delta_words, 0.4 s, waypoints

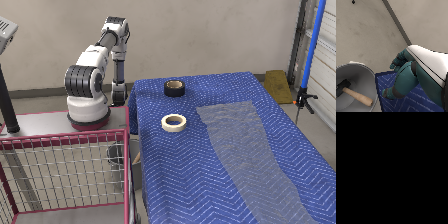R -307 1062 1685, 22 97 8, -48 3 88, 55, tips 15 12 124, 21 82 125, 4 82 125, -12 82 121. Camera 1596, -1 52 85, 100 2 0

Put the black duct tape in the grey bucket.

R left 3 up 153 away 4 tipnear 3 ccw 2 tipleft 8 open 1t500500500i500500500m500500500r500500500
